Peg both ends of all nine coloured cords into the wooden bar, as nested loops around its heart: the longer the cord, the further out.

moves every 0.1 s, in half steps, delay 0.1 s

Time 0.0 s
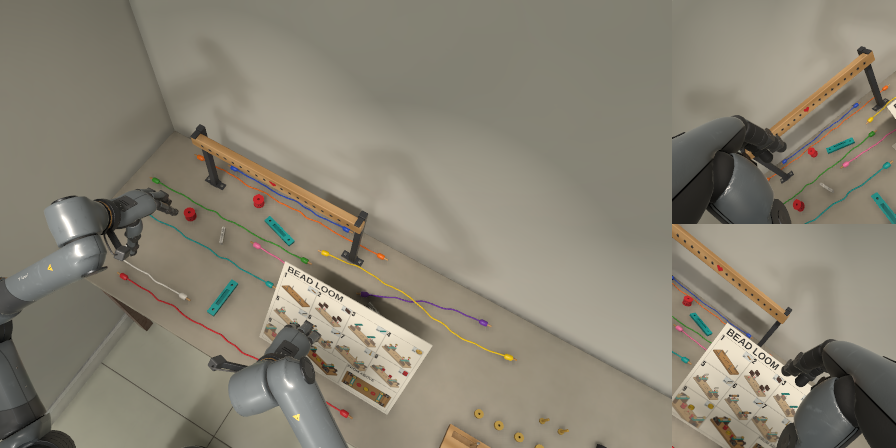C563 R489757307501600500552499585096t517487622i529606624m506607625r482607621e525745220 L415743368500600500449500414096t517513622i529394623m506393625r482393621e339752316

hold
Lm500502500
Lm500519499r501511502
Lm500544486r504542495
Li500501500m500555464r505563468
Lm500541458r504551450
Lm500518470r501523457
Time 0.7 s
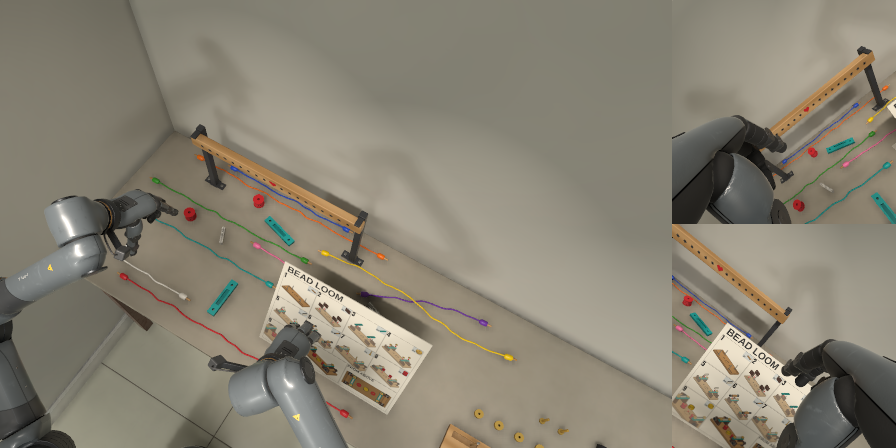C563 R489757307501600500552499585096t517487622i529606624m506607625r482607621e525745220 L415743368500600500449500414075t517513622i529395624m506447600r487450603e339752316

hold
Lm500501494r500501493
Lm500500495r500499495
Rm500498500
Rm500481499r501490501
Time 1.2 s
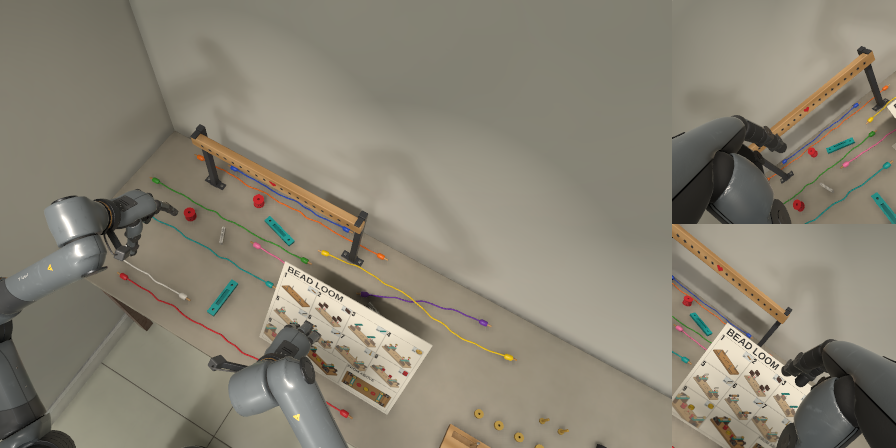C563 R489757307501600500552499585096t517487622i529606624m506607625r482607621e525745220 L415743368500600500449500414071t517513622i529395624m506456576r487460568e339752316

Rm500456486r504458495
Ri500499500m500445464r505437468
Rm500459458r503449449
Rm500482470r501478455
Rr500497477
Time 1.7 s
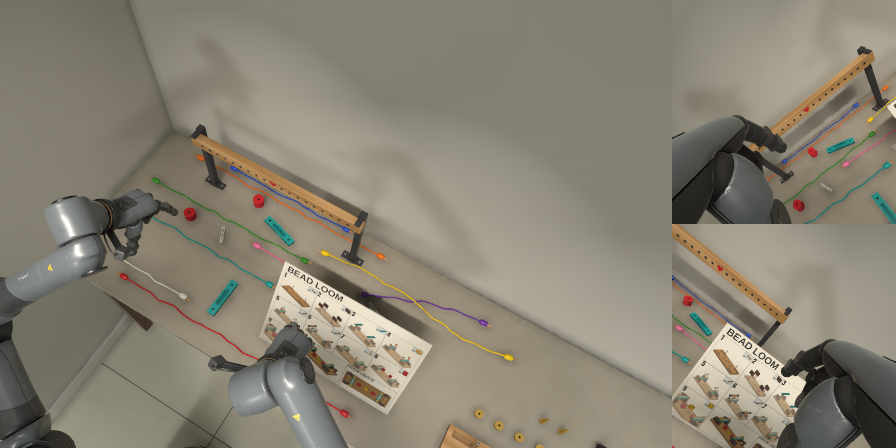C563 R489757307501600500552499585071t517487622i529605624m506546586r487540581e525745220 L415743368500600500449500414071t517513622i529395624m506456575r487460567e339752316

Rm500499494r500500492
Ri500499501m500500495r500500497 Li500501501
Rt500506502i499489502 L498506502t500494502i499511502
R500502500502500502500t500511502i498484500 L492516507t500489502i499516500
R498504502504498504500t500512501i499487498 L485532515502498504500t500488501i499513498
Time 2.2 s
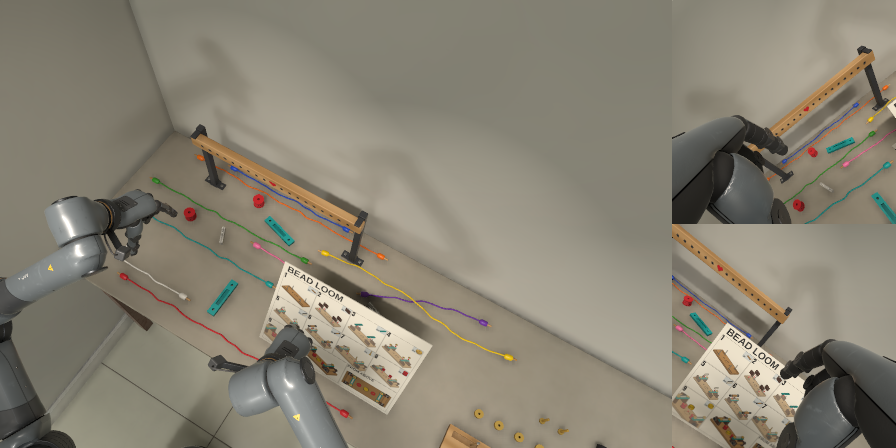C563 R489757307501600500552499585068t517488622i529602625m506544575r487540567e525745220 L415743368500600500449500414068t517512622i529398625m506456575r487460567e339752316

R498506504504498506500t500511499i499490492 L478548524504496506500t500489499i499510492
R498510506506498506500t500510494i499489486 L472566530504496506500t500490494i499511486
R498510506509498507500t500512487i499489487 L465580535507496508500t500488487i499511487
R496510506509498507500t500512485i499490492 L461586537507496510500t500488485i499510492
R496508504507498508500t500510490i499490498 L461588537507494510500t500490490i499510498
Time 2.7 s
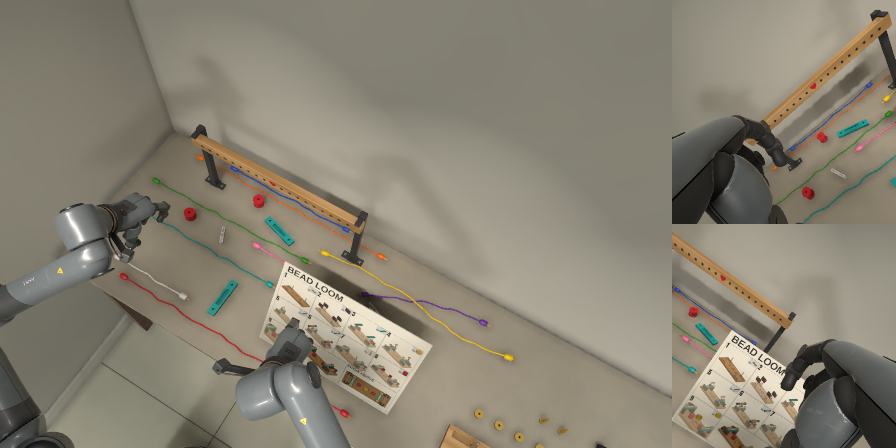C563 R489759308495600506551497586036t517509618i527578611m506544575r487540567e527748218 L408758376495600504451501413036t517491618i527422611m506456575r487460567e331757313

R496508504507498508500t500510495i499489499 L461588537507494510500t500490495i499511499
R496508506506498506500t500510499i499495500 L461588535509494511500t500490499i500505500
R498508504504498506500t500511500i499495500 L458590533509494513500t500489500i500505500
R498508502502500506500t500508500i500496500 L456588533509494511500t500492500i500504500
R496506504504500506500t500499499i500497499 L456588531509492511500t500500499i500503499
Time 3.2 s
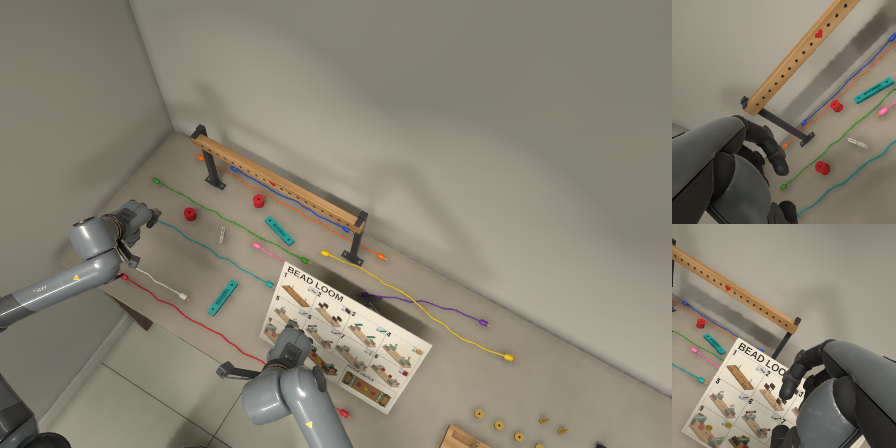C563 R487762310489599512549495587011t517527608i526565609m506544575r487540567e529750216 L395785387483598511457503410011t517473608i526435609m506456575r487460567e323762308

R494506504504500506500t501505497i499489495m500500497r500500498 L456590529509492513500t501495497i499511495m500500497r500500498
R496506502t500499500i500499500m500500499r500500499 L456590527509494513500t500501500i500501500m500500499r500500499
R496504502500500504500t500502501m500500501r500500501 L454590526509494513500t500498501m500500501r500500501
R496504502500500504500t500503499i500499500m500500501r500500501 L454590524509492513500t500495498i500502499m500500501r500500499
R496504502502502504500t500501500i500502501m500500501 L454590522511492513500t500499500i500498501m500500501r500500501
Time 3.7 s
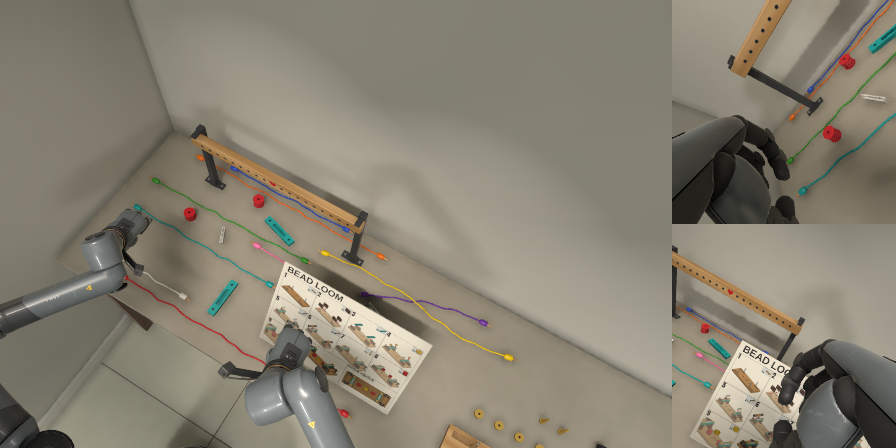C563 R486763311484598514549496587006t517529608i525561608m506544574r487540566e529752216 L383810395470594518462505407006t518470608i525439608m506456574r487460566e318765305

R496504502 L451590520511494513500
R496504502500500502500 L449588516511494513500r500500501e496508498
R496504502500500504500 L447588512511494513500e498512502
R498504502 L447588510511496513500
R498502502500502502500 L450584506511496511500
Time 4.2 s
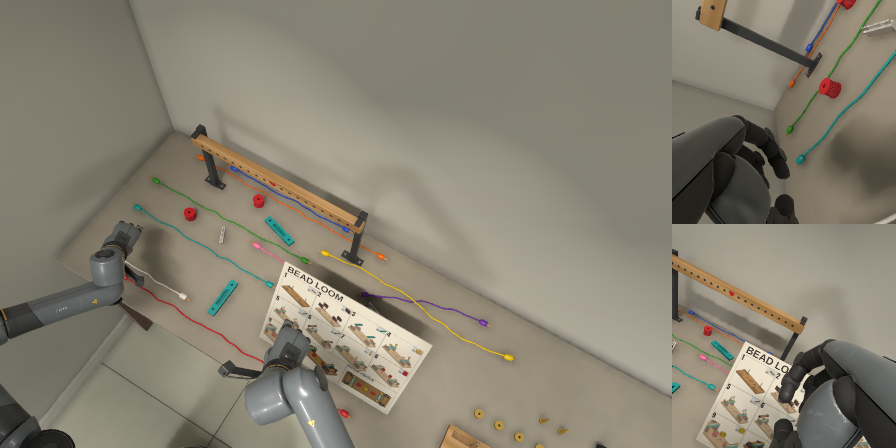C563 R485765312482597515550496586006t517530607i525562609m506544575r487540567e530752216 L368834400457587524467510406006t517470607i525438609m506456575r487460567e317769305

R496502502 L456570505511496507500
L466552503508498505500
R498502500 L476534500504498506500
R500500500500500502500 L488516499
hold
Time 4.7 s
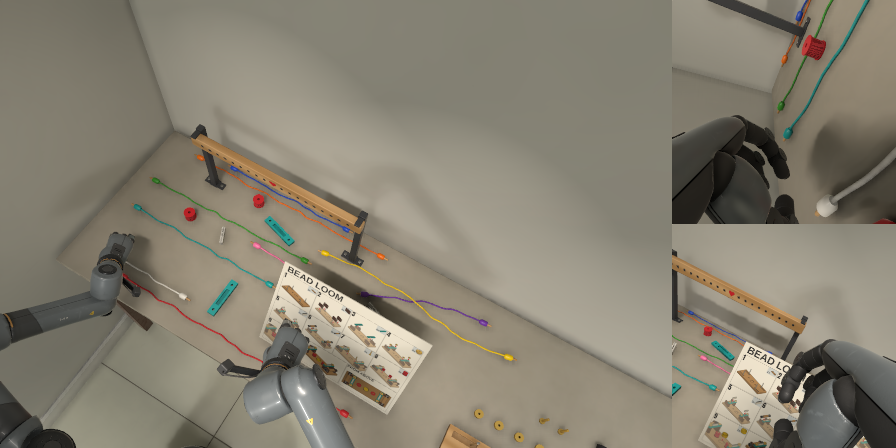C563 R484765312481597515551497586006t517530607i525562609m506544575r487540567e530752216 L358849401450582529469515406006t517470607i525438609m506456575r487460567e317774306

L500500500
L500500500502500500500
hold
L500500500500500500500
hold
hold
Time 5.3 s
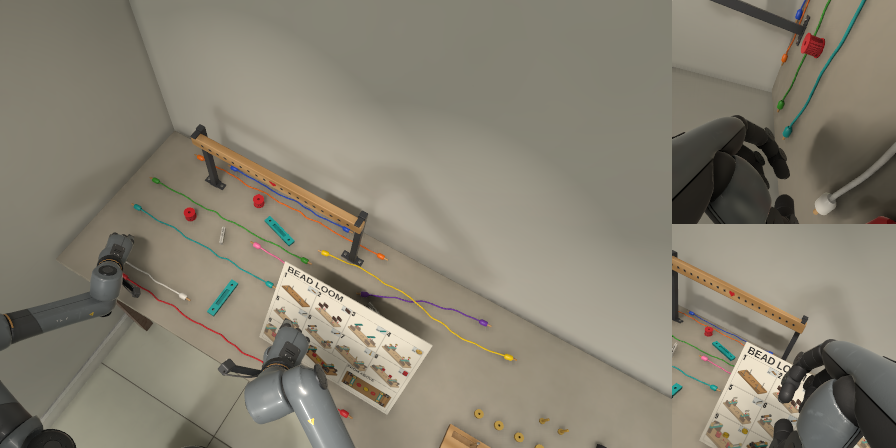C563 R484765313480597515551497586006t517530607i525562609m506544575r487540567e530752216 L358849401450582530469515406006t517470607i525438609m506456575r487460567e317774306

L500506498
L500520498
L500536496
L498548496500502500500
L498550496
L500540498
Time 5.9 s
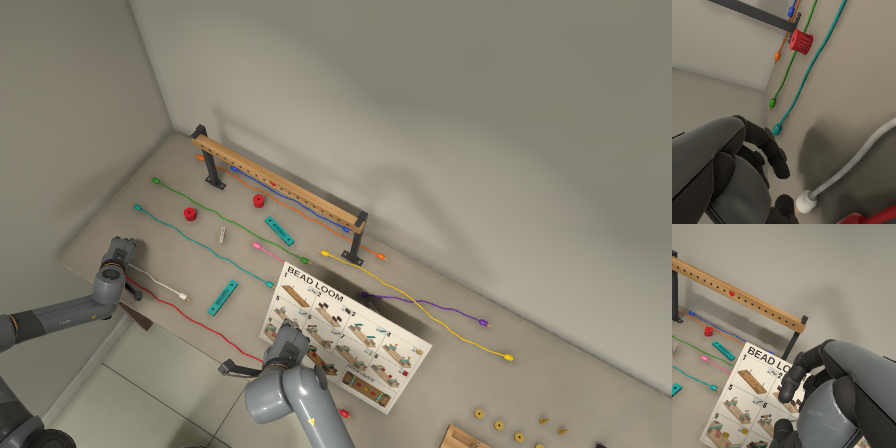C563 R484765313480597515551497586006t517530607i525562609m506544575r487540567e530752216 L358857401451582530469515406006t517470607i525438609m506456575r487460567e317777307

L500526498
L500516498
L500508498
hold
hold
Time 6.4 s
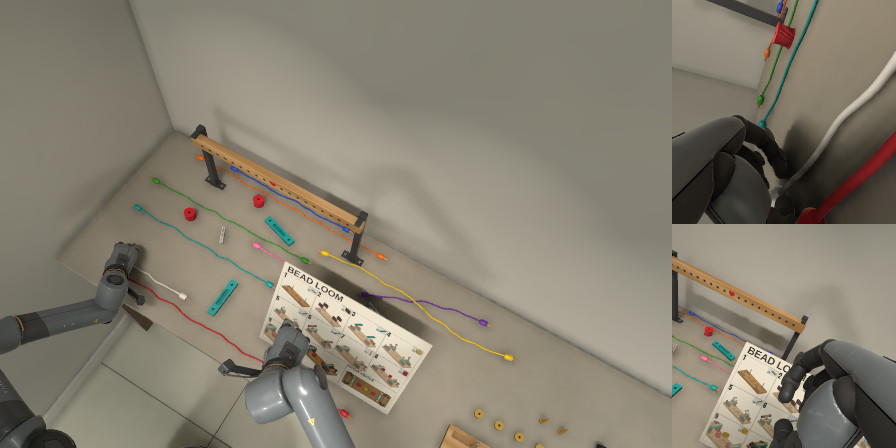C563 R484765312480597515551497586006t517530607i525562609m506544575r487540567e530752216 L358863401451582530468515406006t517470607i525438609m506456575r487460567e318781309

hold
Lt500495500i500503500
L500502500t500494500i500505500
hold
Lt500497500i500505500
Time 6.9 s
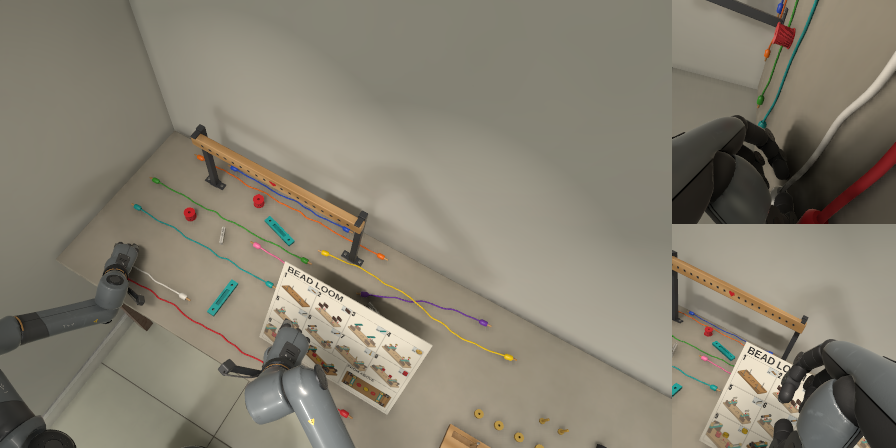C563 R484765312480597515551497586006t517530607i525562609m506544575r487540567e530752216 L358863401451582530468515406002t517466607i525440609m506456575r487460567e318781309

L500502498i500504500
Lt500498500i500504500
Lt500497500i500504500
Lt500501500i500505500
hold
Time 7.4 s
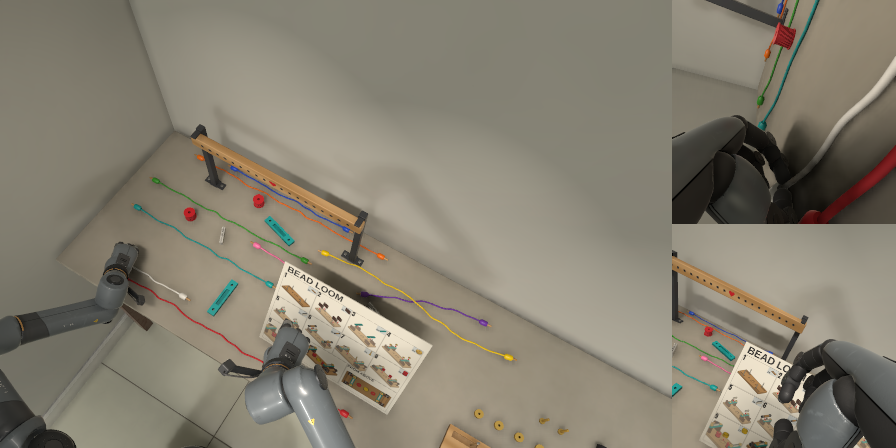C563 R484765312480597515551497586006t517530607i525562609m506544575r487540567e530752216 L358863401451582530468515406000t517463608i525445609m506456575r487460567e318781309

L498500498i500505499
L498492500i500505499
L500478502i500505499
L502458504t500498499i500501499
L504446506t501493497i500504497m500500499r500500499
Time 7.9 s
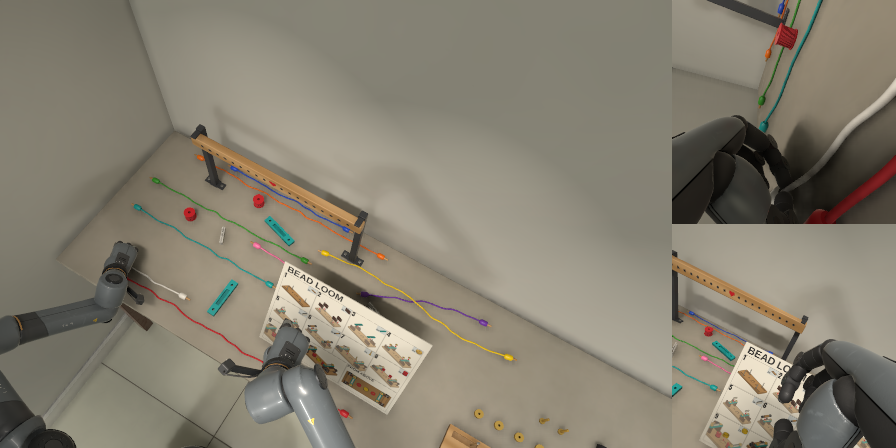C563 R484765313480597515551497586006t517530607i525562609m506544575r487540567e530752216 L358861401451582530468515406000t517466608i524449610m506456575r487460567e318780308

R500500498 L504450506t501491496i500506496m500500497r500500497
L502460504
L500478502m500500497r500500497
L500492502m500500497r500500497
L500500500t501492497m500500497r500500497
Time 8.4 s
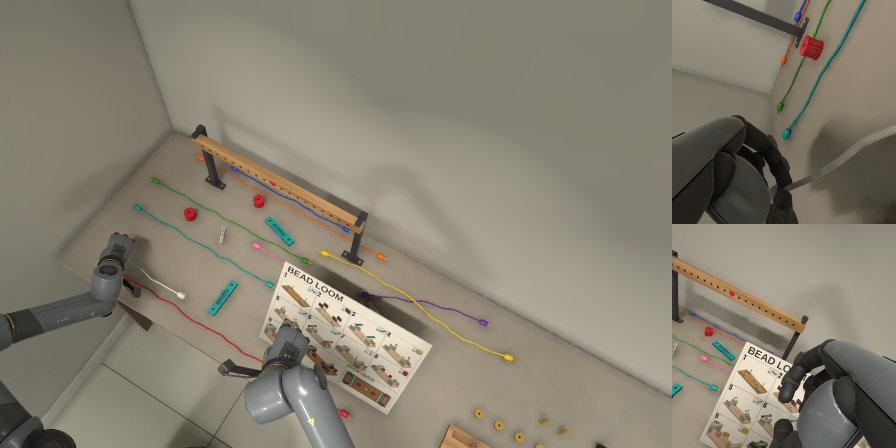C563 R484765312480597515551497586006t517530607i525562609m506544575r487540567e530752216 L359850402451582530468515406000t517464608i524449609m506456572r487460564e317775306

Li500507496m500500497r500500497
Lt501492496m500500497r500500497
Lt501491496m500500497
R500500500 L504496500500502500500i499508495m500500497r500499498
L510490501502504498500m500500497r500499498
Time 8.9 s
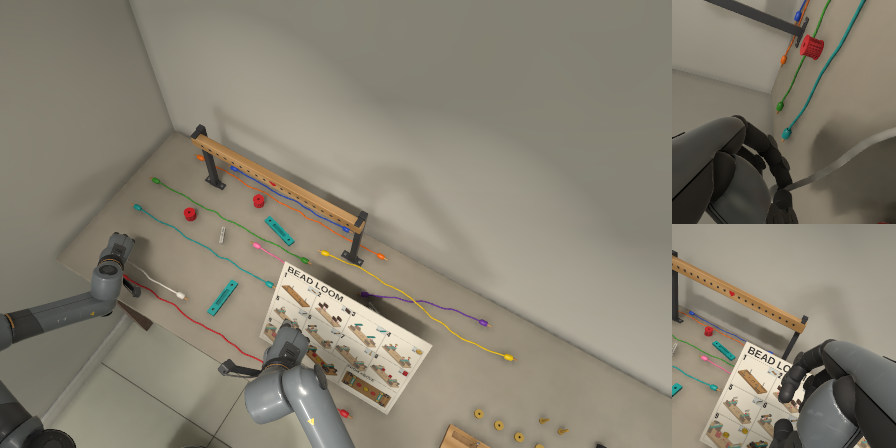C563 R484765312480597515551497586006t517530607i525562609m506544575r487540567e530752216 L359850402451582530468515406000t517464608i524449609m506456567r487460559e317775306

R498502502 L520476504506510494500m500499498
R496504502500500502500 L529460506507518491500t501490495m500499498r500499499
R496506502502502504500 L535442505509524489500i499509494
R496506502502502506500 L541426507511528487500r500499499
R496504502 L547416506513530487500
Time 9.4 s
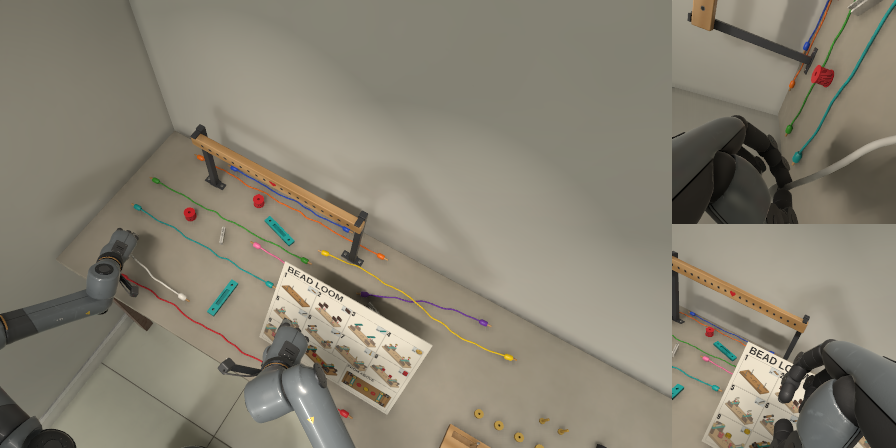C563 R484766313479597516552497586006t517530607i525562609m506544575r487540567e530753217 L365841403460582540458522412000t517464608i524449609m506455563r487458557e315771303

R494506502502500504500 L552414504513532487500t501489494i499510493
R494506504502502504500 L556418502513532487500t502488494i499511493
R494506504502502504500 L564424497511530487500t502487493i499512492
R494506504502502506500 L574430492511530489500t502486493
R496506504 L579438490513530489500t502485492i499512491
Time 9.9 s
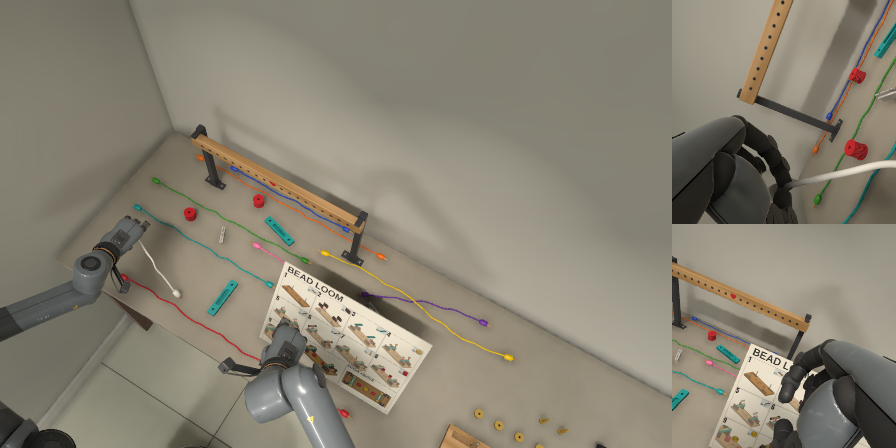C563 R482767314476595518553498585006t517530607i525562609m506544575r487540567e530754217 L381819405484580558438538431000t517464608i524450609m506455563r486457556e313765298

R496506504502500504500 L585442487513528489500
R494506502502500504500 L585446487511528489500
R494506502502502504500 L585446483513528489500
R494506504502502506500 L583442482515526487500
R494508504 L577446480513524489500e514508519
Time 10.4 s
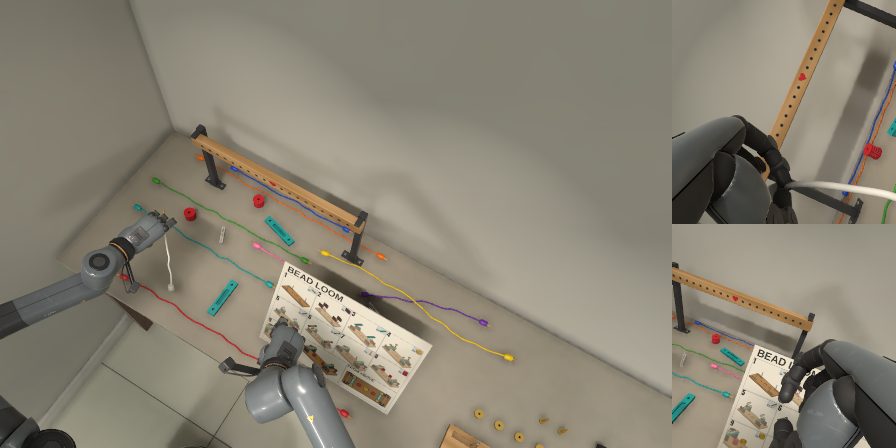C563 R481769315472594520553498585006t517530607i525562609m506544575r487540567e531755217 L403804402506573568427550453000t517463608i524450609m506455563r486457556e315767301

R494506502500502504500 L567454481511520491500
R496504502 L553464482509516491500
R498502502 L533478485506512494500
L517486493504506496500
R498500500502500502500 L508494495
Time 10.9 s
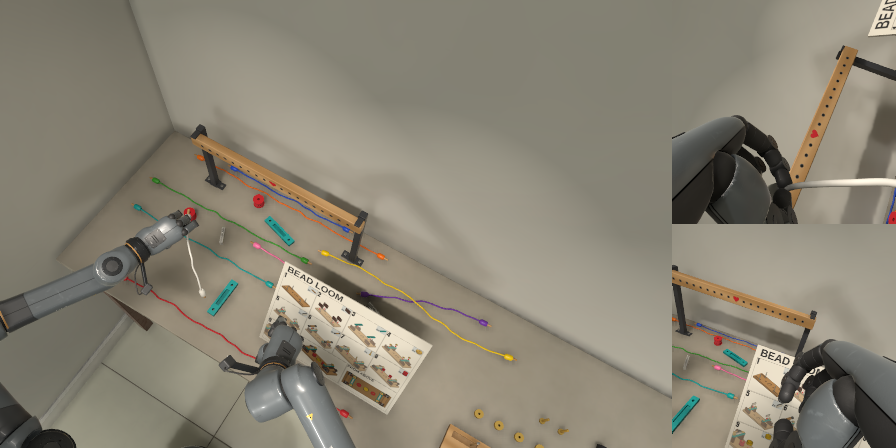C563 R479771316469593521555499584006t517530607i525562609m506544575r487540567e531756218 L422791397527564572425561474000t517463608i524450609m506455563r486457556e318769306

hold
R502500498500500500500
hold
hold
hold
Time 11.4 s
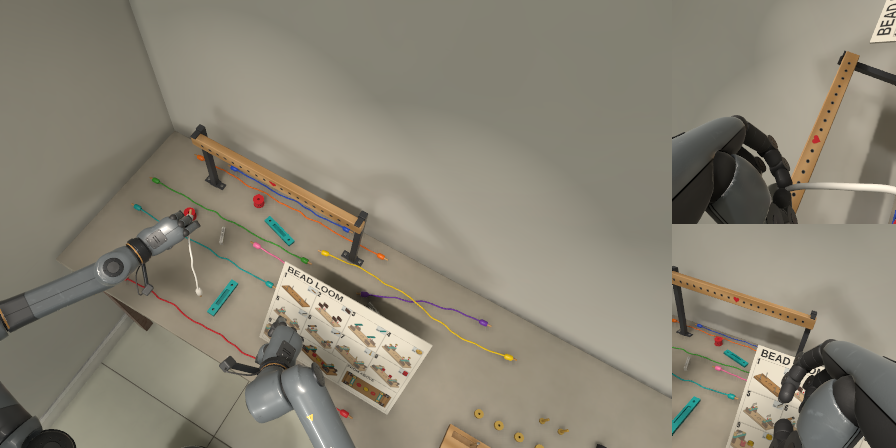C563 R479771316469593521555499584006t517530607i525562609m506544575r487540567e531756217 L423790396528563572425562475000t517463608i524450609m506455563r486457556e318770306

B507500503
B521500508
R502502506 B536500514
B547501519
Li499513491 B551501520
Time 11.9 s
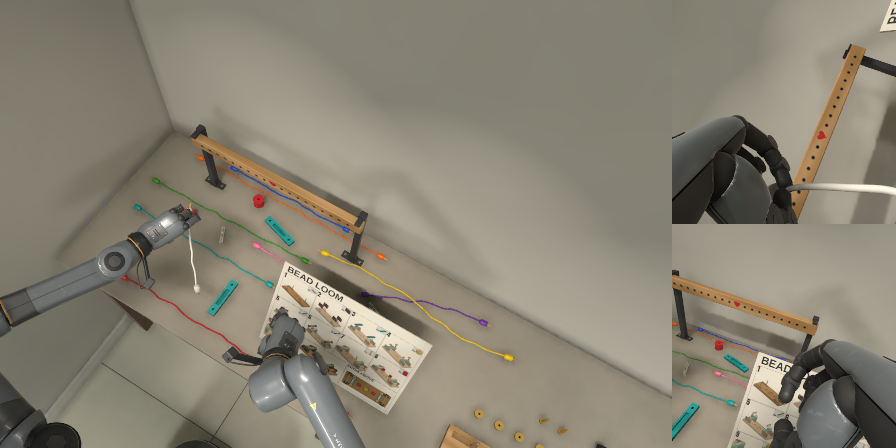C563 R481770324469593522553498585006t517530607i525562609m506544575r487540567e535756227 L423789402527563573426562474000t517463608i524450609m506455563r486457556e320770311

B547501518
B535501512
B520500507
L497492490502500500500
hold
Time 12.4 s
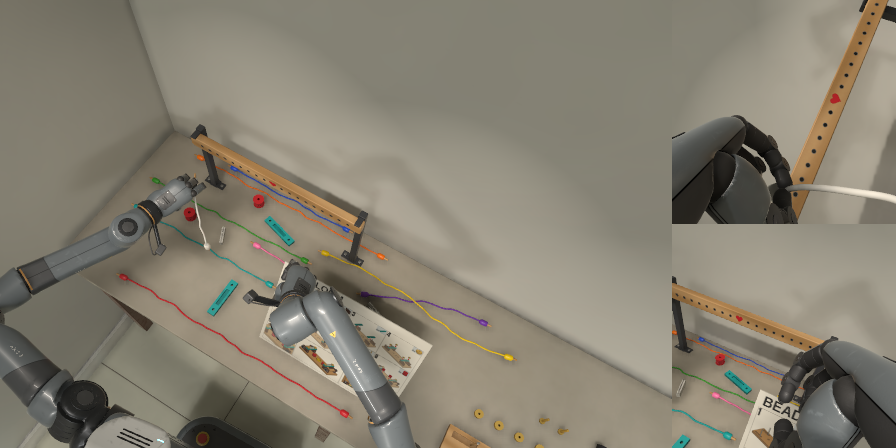C563 R486771349467593518548500588006t517530607i525562609m506544575r487540567e544756253 L423791424522564574428561469000t517463608i524450609m506455563r486457556e325770325

hold
hold
hold
hold
hold
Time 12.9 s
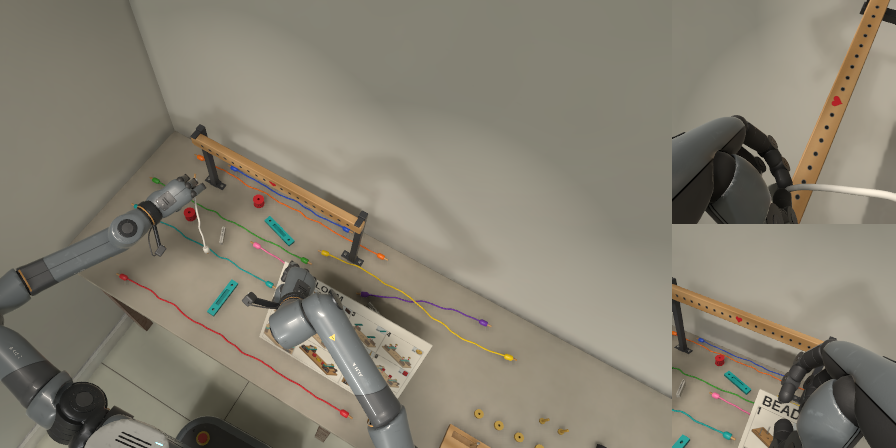C563 R485771348467593519548499588006t517530607i525562609m506544575r487540567e544756253 L423790423522563574428562469000t517463608i524450609m506455563r486457556e325770325

hold
hold
hold
hold
R492506503500502504500 L506492496502502500500
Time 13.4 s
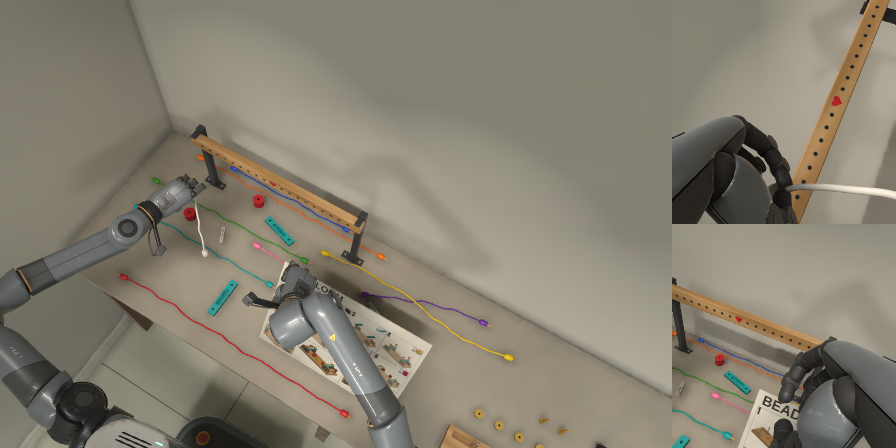C563 R485771348467593519548499588006t517530607i525562609m506544575r487540567e544756253 L423790423522563575428562469000t517463608i524450609m506455563r486457556e325770325

R485514507501506508500 L513484489506506500500
R471528516501510516500 L522470478510510497500
R460540525504512522500 L532458471514514497500
R448550530504516528500 L541446463516518497500
R440558533504518532500 L547438454520522494500
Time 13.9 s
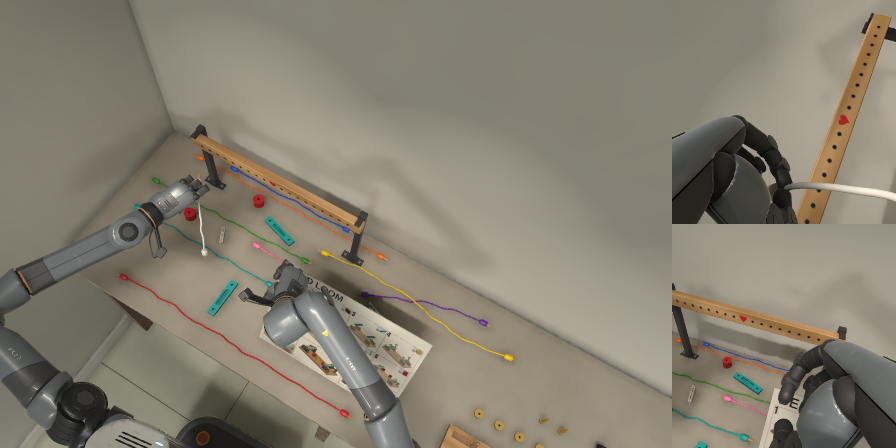C563 R480775351460589522553503585006t517530607i525562609m506544575r487540567e544758257 L427785420527558577427564477000t517463608i524450609m506455563r486457556e325771325

R437562535507518534500 L548434446522524494500
R437564535507518534500 L546436442522522494500
R438566533507518534500 L545432438523524492500
R444566532508518531500 L541434437523526492500
R452562528508516529500 L531442439521524492500
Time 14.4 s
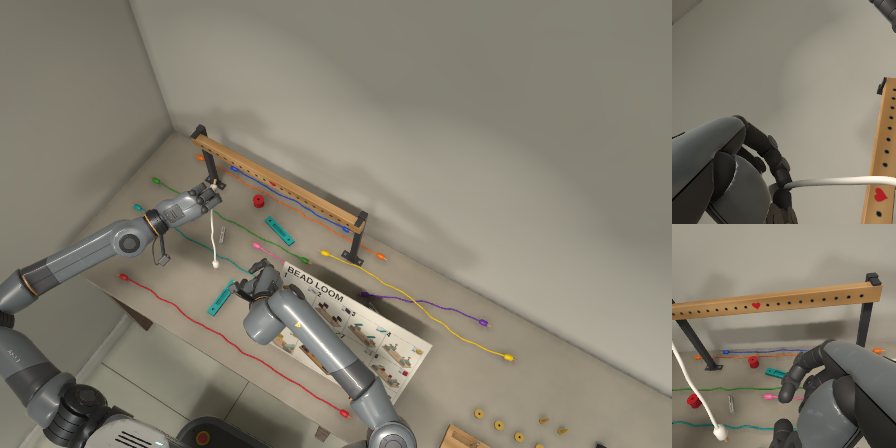C563 R461793362438570536564518575006t517530607i525562609m506544575r487540567e541766268 L441765404548539579429570509000t517463608i524450609m506455563r486457556e325780327

R460552523508512525500 L526450446519520490500
R473538516505508518500 L517466461513514493500
R485524509503504512500 L510480475508510495500
R494510504502502506500 L505490488504506498500
L502496496
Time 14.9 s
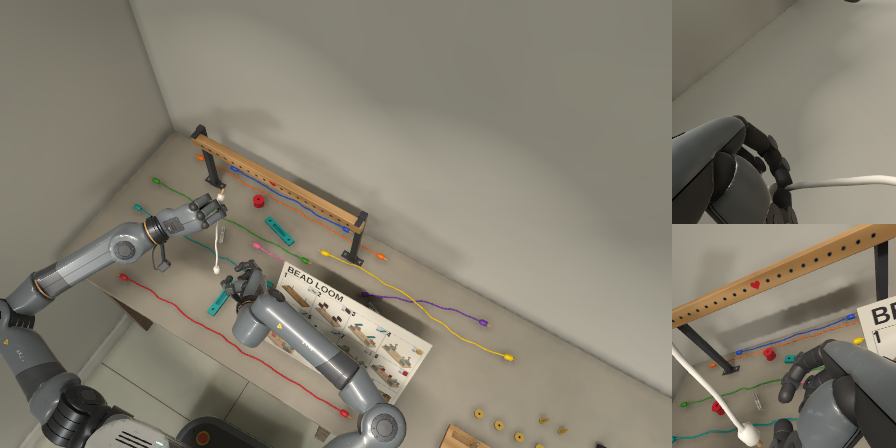C563 R451805368429554546566527570006t517530607i525562609m506544575r487540567e538776275 L448753391562524575436571530000t517463608i524450609m506455563r486457556e328792331

hold
hold
hold
hold
hold
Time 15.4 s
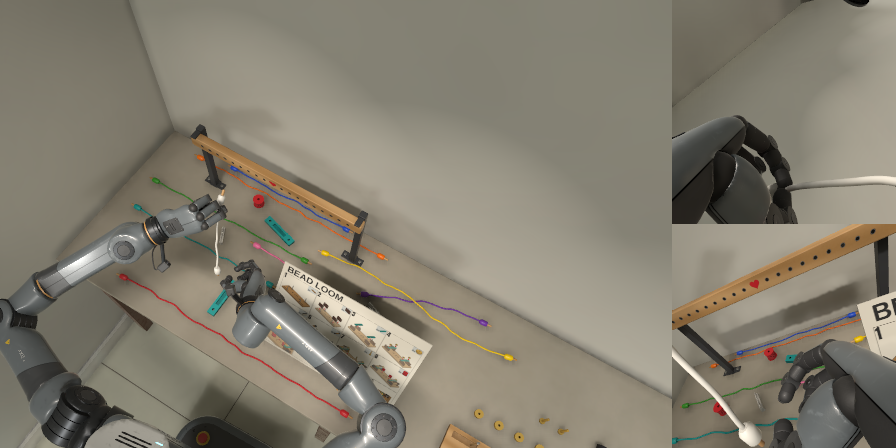C563 R451805368429553546566527570006t517530607i525562609m506544575r487540567e538776275 L448753391563523574437571531000t517463608i524450609m506455563r486457556e329793331

hold
hold
hold
R494498500496500500500
R488496503492500501500
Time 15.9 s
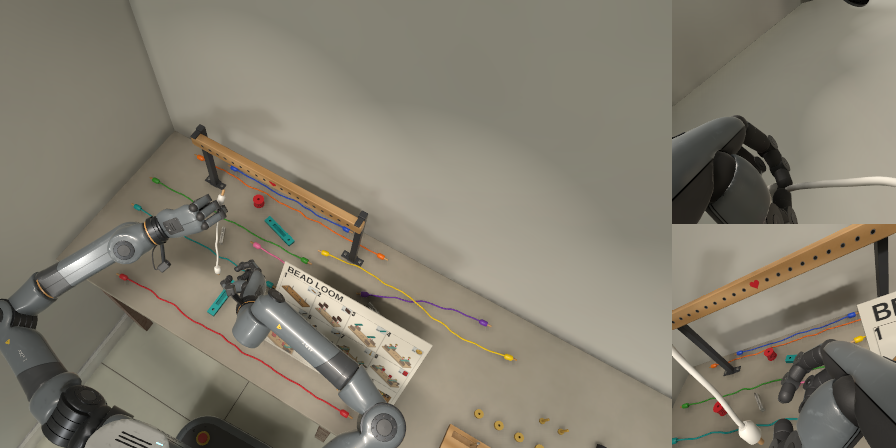C563 R451805368429553546566527570006t517530607i525562609m506544575r487540567e538776275 L448753391563523574437571531000t517463608i524450609m506455563r486457556e329793331

R480494506486500503500
R476492506482500503500
R480494506484500503500
R486494505490500503500
R492496501
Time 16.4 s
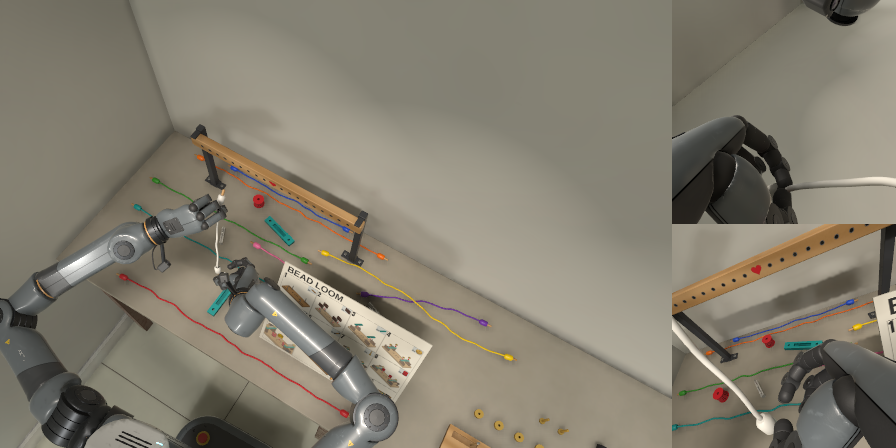C563 R447804370428557539566537566006t517530607i525562609m506544575r487540567e534775281 L448753391563523574437571531000t517463608i524450609m506455563r486457556e329793331

hold
hold
hold
R494502506
R487504515502500500500
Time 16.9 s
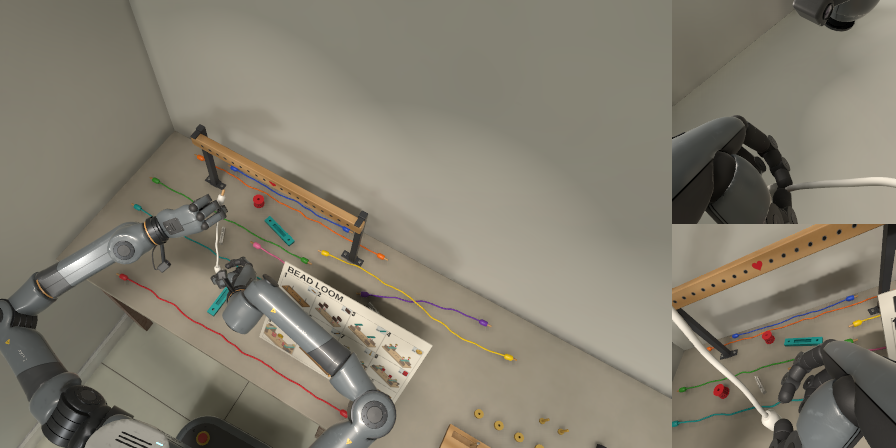C563 R445803370428557538565539565006t517530607i525562609m506544575r487540567e533774281 L448753391563523574437571531000t517463608i524450609m506455563r486457556e329793331

R481502516504500500500
R481500514 L500500500
R488500507
hold
hold
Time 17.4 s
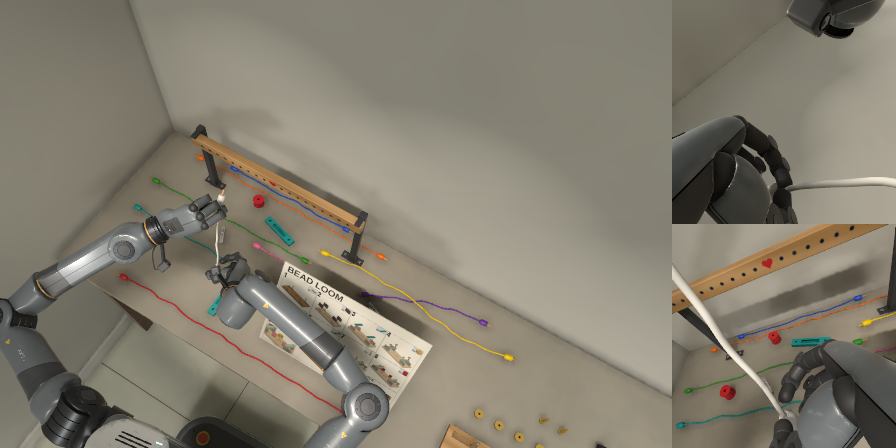C563 R442804373428557539565537566006t517530607i525562609m506544575r487540567e530775285 L448753391563523574437571531000t517463608i524450609m506455563r486457556e329793331

R500500500
hold
Rt500505500i500495500
hold
Ri500495500
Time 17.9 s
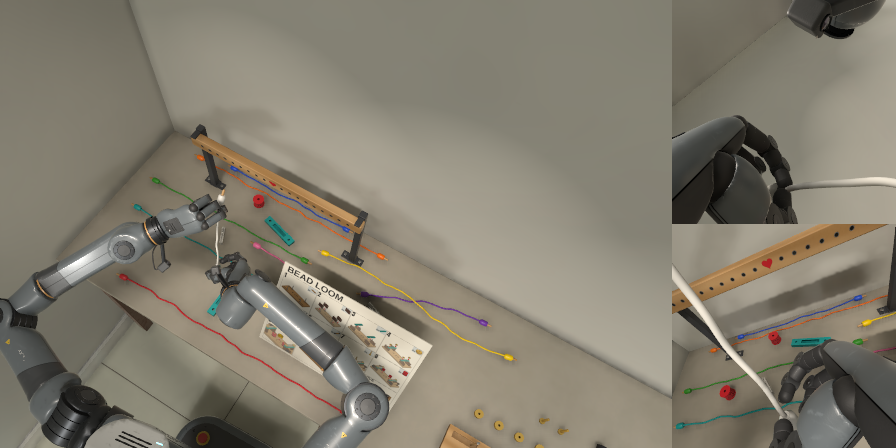C563 R442804373428557539565537566006t517530607i525562609m506544575r487540567e530775285 L448753391563523574437571531000t517463608i524450609m506455563r486457556e329793331

Rt500503500i500495500
Ri500495500
Rt500503500i500495500
Rt500498500i500495499
Ri500494499
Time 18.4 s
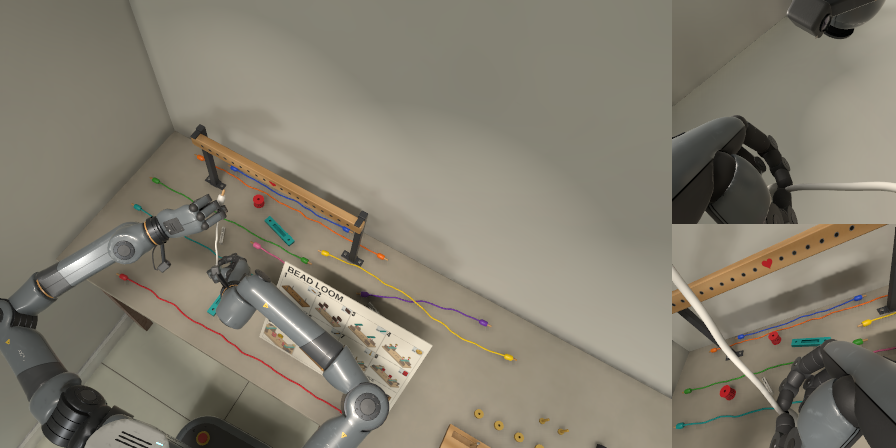C563 R442804373428557539565537566000t517536608i525554610m506544575r487540567e530775285 L448753391563523574437571531000t517463608i524450609m506455563r486457556e329793331

Ri500494498
Rt501504499i500497498
Rt501507498i500497497m500500498r500500498
Rm500500497r500500497
Ri500496497m500500497r500500497
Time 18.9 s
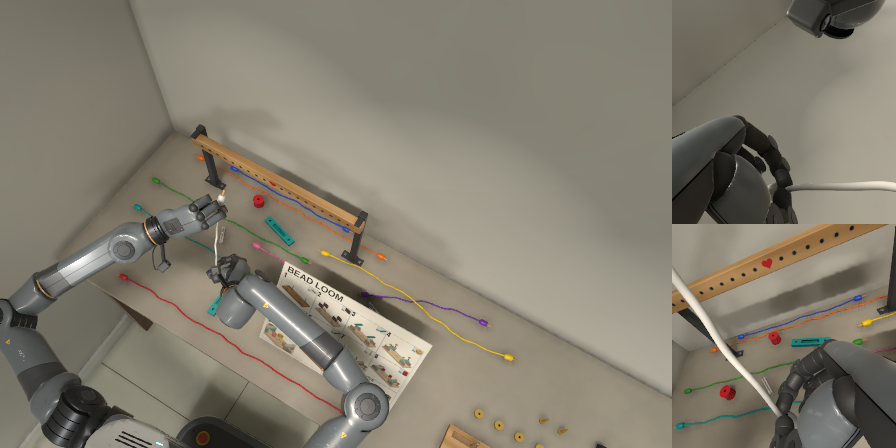C563 R442804373428557539565537566000t517534608i524550610m506544575r487540567e530775285 L448753391563523574437571531000t517463608i524450609m506455563r486457556e329793331

Rm500500497r500500497
Rm500500497
Rm500500497r500501498
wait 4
R502502502502498498500 L500502502
R504502506506496494500 L502504504498500502500
